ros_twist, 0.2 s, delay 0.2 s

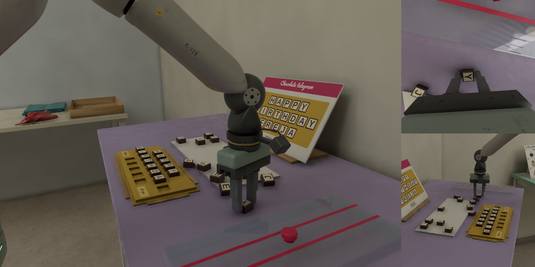R 597 41 21, 0 0 -100, -94 -33 0, 35. Camera 325 -421 322, 35 90 -27, 93 -38 -4

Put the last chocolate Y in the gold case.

twist: {linear: {x: 0.000, y: 0.000, z: 0.040}, angular: {x: 0.00, y: 0.00, z: 0.00}}
gripper: {position: 0.023}
